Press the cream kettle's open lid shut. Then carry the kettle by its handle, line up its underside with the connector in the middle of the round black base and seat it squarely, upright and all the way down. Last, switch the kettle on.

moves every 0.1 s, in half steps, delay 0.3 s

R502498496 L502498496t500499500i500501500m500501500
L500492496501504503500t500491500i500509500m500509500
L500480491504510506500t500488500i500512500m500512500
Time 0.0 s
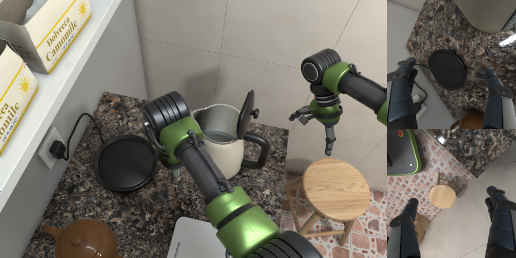C557 R597708379500600500447500585126t500425646i512574647m488574647e631621325 L487686348475588541546548425126t500575645i512426647m488426647e539624264

L503466486506518510500t500489500i500511500m500511500
L505454476508526515500t500489500i500511500m500511500
L510444470508532520500t500489500i500511500m500511500
L518438464508534524500t500489500i500511500m500511500
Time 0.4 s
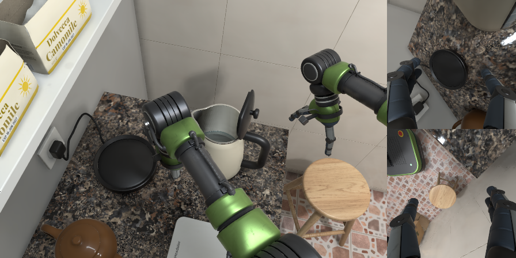C557 R597708379500600500447500585126t500425646i512574647m488574647e631621325 L487684347474586543541550424109t500564646i512438647m488438647e540626262

L527434462507536526500t500489500i500511500m500511500
L536434462507536526500t500489500i500511500m500511500
L541436462506536528500t500489500i500511500m500511500
L544436464506534528500t500497500i500503500m500503500
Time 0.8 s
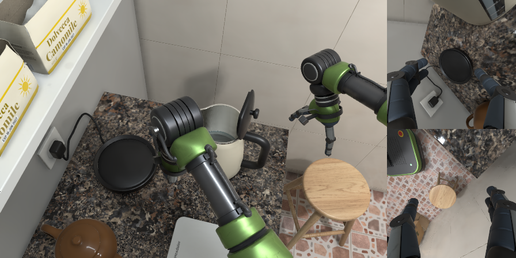C557 R597708379500600500447500585126t500425646i512574647m488574647e631621325 L488675342473581552522557421087t500553646i512449647m488449647e544632256

L548436466507534530500t500485498i500512499m500512499
L552434467508534529500t500498500i500502500m500502500
L551434469506534528500t500484497i500512498m500512498
L553434470506534528500t500503500i500499500m500499500
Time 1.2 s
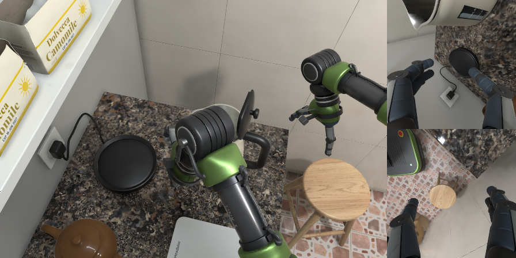C557 R597708379500600500447500585126t500425646i512574647m488574647e631621325 L496664336473575561494562422067t500543646i512458647m488458647e552639246

L553436473504536529500
L554440475504536529500
L559446480502536528500
L564454482500536527500
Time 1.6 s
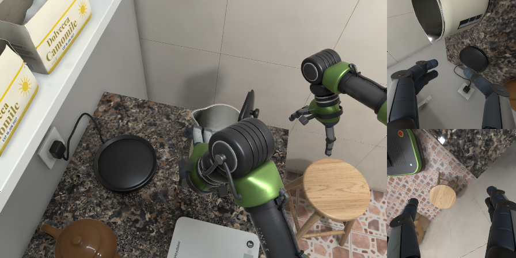C557 R597708379500600500447500585126t500425646i512574647m488574647e631621325 L504652331474567569468562428051t500534645i512466646m488466646e558643238

L571464488499536529500i500499500m500499500
L576472490499536529500
L579482494498534530500
L581488498498534530500
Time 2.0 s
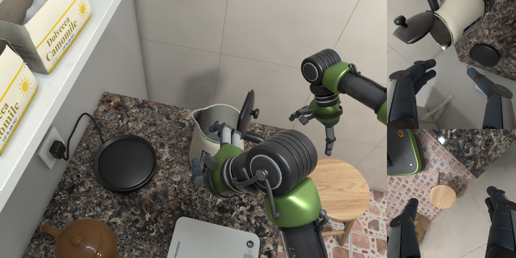C557 R597708379500600500447500585126t500425646i512574647m488574647e631621325 L515643328479563575443555439059t500539645i512463646m488463646e563646231

L581496504498534530500
L581502508501534530500
L578508514501534530500
L574512516501536530500
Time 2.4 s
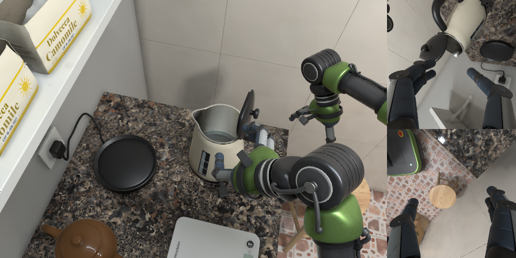C557 R597708379500600500447500585126t500425646i512574647m488574647e631621325 L529640328484560578423541452059t500539645i512462646m488462646e568647224

L570514521501536530500
L564518525500536527500
L558522531500536527500
L552524534500536527500
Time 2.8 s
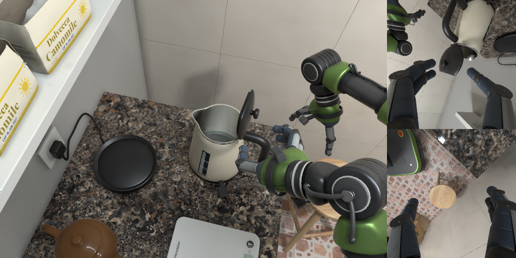C557 R597708379500600500447500585126t500425646i512574647m488574647e631621325 L542641331490558581408526470059t500539645i512462646m488462646e572648217

L542522532499532524500
L530518526500524518500
L520512519500516513500
L515510514502512510500
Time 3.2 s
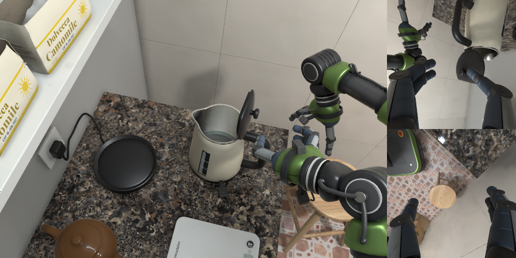C557 R598708379500600500447500585126t500425646i512574647m488574647e631621325 L553645337498557582401510491059t500539645i512462646m488462646e572648214

L512506508501510507500
L507504504
hold
hold
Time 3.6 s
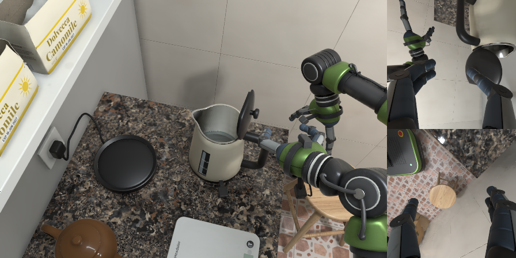C557 R597708379500600500447500585126t500425646i512574647m488574647e631621325 L556648340502557582400501501059t500539645i512462646m488462646e572648214

hold
hold
hold
L500498496
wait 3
L471498508
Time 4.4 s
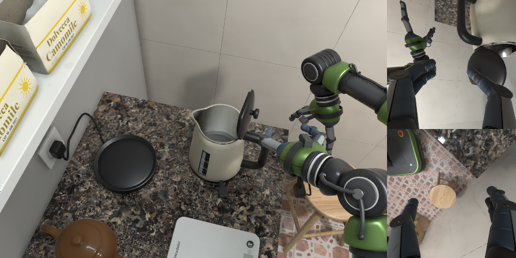C557 R598708379500600500447500585126t500425646i512574647m488574647e631621325 L557648341503557582400500503059t500539645i512462646m488462646e572648214

L440500522
L413502533
L403502535
L400506531
L403508526
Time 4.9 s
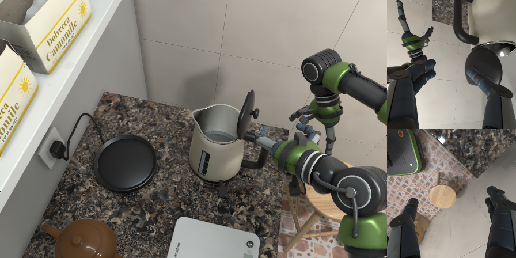C557 R598708379500600500447500585126t500425646i512574647m488574647e631621325 L553648342503557582400500503059t500539645i512462646m488462646e572648216

L408512520
L411516514
R502496496 L412518512
L411520510
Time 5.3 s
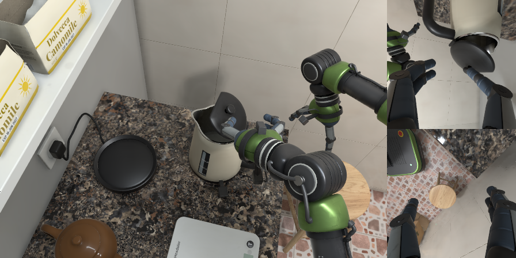C557 R597708379500600500447500585126t500425646i512574647m488574647e631621325 L534650349503557582400501503059t500539645i512462646m488462646e569647224

L412518512
L417520511
L438524508
L463530502
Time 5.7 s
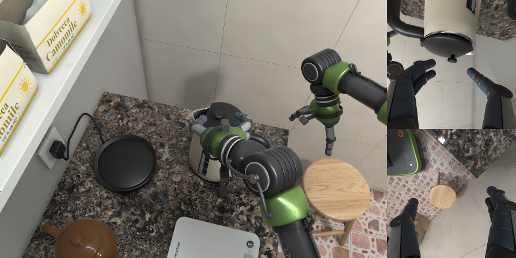C557 R597708379500600500447500585126t500425646i512574647m488574647e631621325 L518653352503557582400500503059t500539645i512462646m488462646e564646229

L485530499
L496532498
L501530498
L502536496
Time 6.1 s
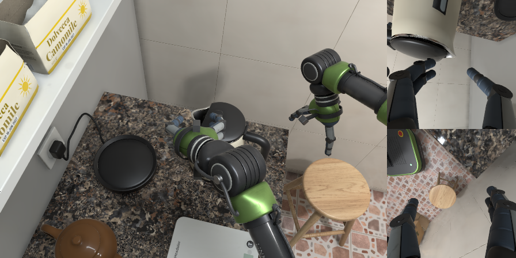C557 R597708379500600500447500585126t500425646i512574647m488574647e631621325 L508657353503557582400500503059t500539645i512462646m488462646e562646231

hold
hold
L499530497i500498502
hold
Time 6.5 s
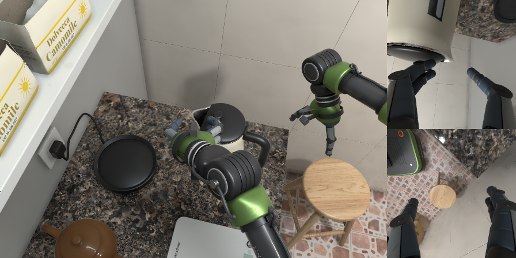C557 R598707379500600500447500585126t500425646i512574647m488574647e631621325 L507660353503556583400501503059t500539645i512463646m488462646e562645231

hold
R488494525510500507500 L502498492496502505500i500498503
R475486550519500511500 L503468486498506504500
R462462568524500514500 L508454466505518503500
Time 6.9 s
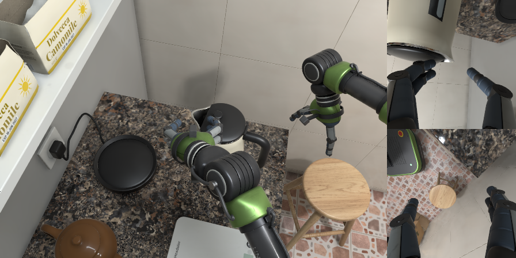C557 R598707379500600500447500585126t500425646i512574647m488574647e631620325 L507660354504555583400502503059t500539645i512463645m488462646e561645231

R459440567522500513500 L512446448516528499500
R464426551517500511500 L521468430520536496500i500501499
R475430532 L527488426524536496500
R486452515 L544516428527534500500
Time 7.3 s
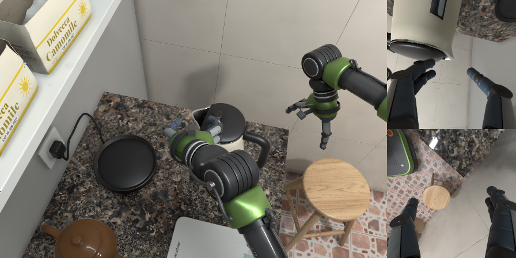C557 R593704388494599510448489584126t500425646i512574647m488574647e630619327 L507656351509555583400502509060t500539645i512461648m488462646e562646228

R495476506502500501500 L559542435530528503500
R499494502 L580558446530516510500
L596566458530504517500
L609568473529494523500
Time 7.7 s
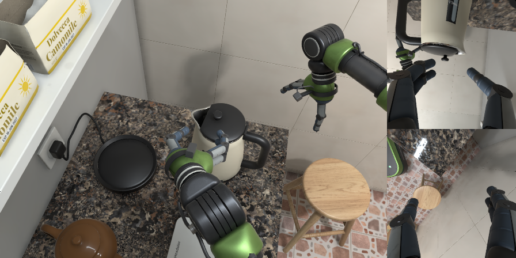C557 R588694394490598515448482584126t500425646i512574647m488574647e629618328 L512654340526544586404502528060t500539645i512462647m488462646e565648219

L614570485528490525500
L614570500528490525500
L607568513524492523500
L592558521521494521500
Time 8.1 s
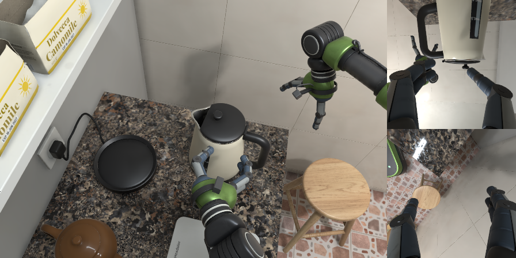C557 R588694394490598516448482583126t500425646i512574647m488574647e629617328 L527665332528531591406488533060t500539645i512462647m488462646e577648204

L574542521514496516500
L547522514510498512500
L522508504
hold
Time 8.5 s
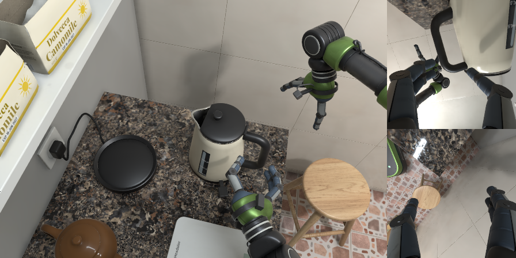C557 R588694394490598516448482583126t500425646i512574647m488574647e629617328 L546677334519521596408470524060t500539645i512462647m488462646e577647196

hold
hold
hold
hold
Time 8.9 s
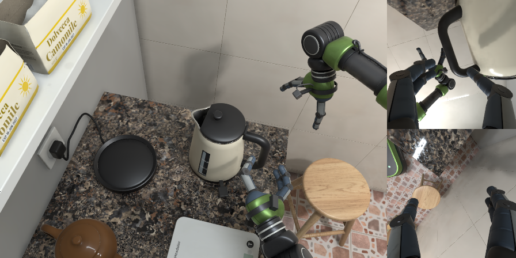C557 R588694394490598516448482583126t500425646i512574647m488574647e629617328 L551680336517518597409464522060t500539645i512462647m488462646e575648197

hold
R502496496 L502498501
hold
hold
hold
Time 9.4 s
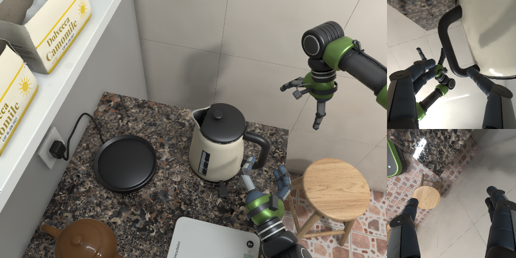C557 R588694394490598516448482583126t500425646i512574647m488574647e629617328 L551680336517518597409464522060t500539645i512462647m488462646e575648197

R502500496 L501500498
R502508496e498506504 L501508498e500510504
R502520496e498518504 L501520498e500522504
R502530496e498528504 L501530498e501532503
R501526498e498526504 L501526498e501530503
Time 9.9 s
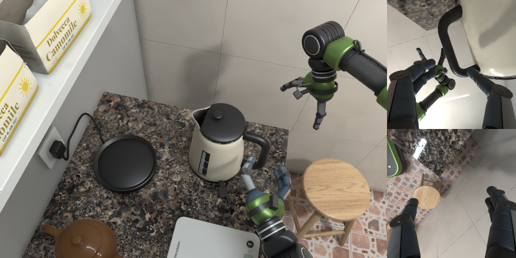C557 R588694394490598516448482583126t500425646i512574647m488574647e629618328 L551680336517518597409464522060t500539645i512462647m488462646e575648198

hold
hold
hold
hold
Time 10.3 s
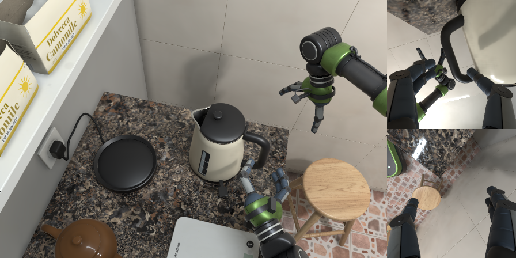C557 R588698394490598516448482583126t500425646i512574647m488574647e629622328 L551684336517518597409464522060t500539645i512462647m488462646e575652198

L505506518
L510510543501500503500
L516510568502500505500
L519510579502502510500
L520510577504502515500
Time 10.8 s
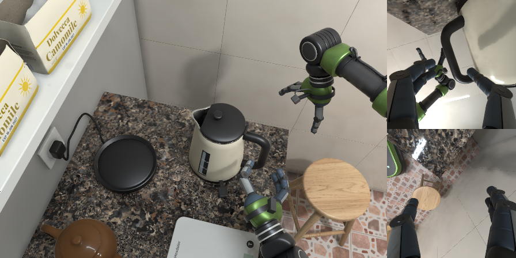C557 R588698394490598516448482583126t500425646i512574647m488574647e629623328 L552685337517518597409464522060t500539645i512462647m488462646e574653201

L518508567504504520500
L513506546504504520500
L508502529505504518500
L505502512503502512500
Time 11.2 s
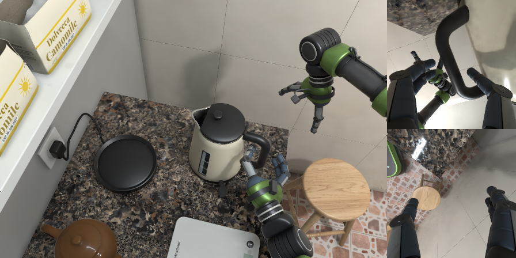C557 R588699394490598516448482583126t500425646i512574647m488574647e629623328 L554687349517517597411460522060t500539645i512462647m488462646e572654211

hold
hold
L501498498
hold
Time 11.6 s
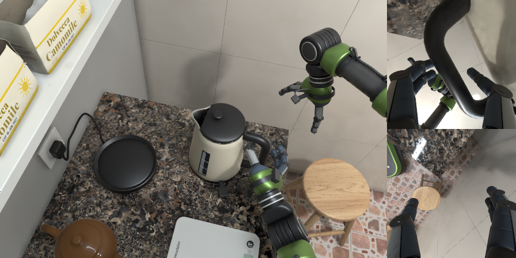C557 R588699394490598516448482583126t500425646i512574647m488574647e629623328 L556688356517517597417450523060t500539645i512462647m488462646e571653219

Lt500496500i500504499m500504500
L499498502500500504500t500488500i500512499m500512500
L497496505502502510500i500512500m500512500
L497496510502504514500t500488500i500512500m500512500
L499498511503504517500t500488500i500511500m500512500
L502498510505506518500t500489500i500512500m500512500
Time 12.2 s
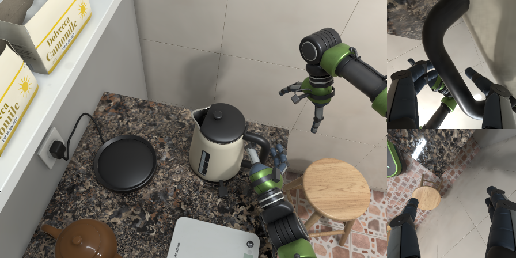C557 R588699394490598516448482583126t500425646i512574647m488574647e629623328 L556688357516517597418448523047t500532645i512468646m488468647e571653219

L502498510506506521500t500497499i500503499m500503499
L503498508507508521500t500487495i500511497m500511497
L502500505509506522500t500498500i500501500m500502500
L499496502510508525500t500488496i500510497m500510497
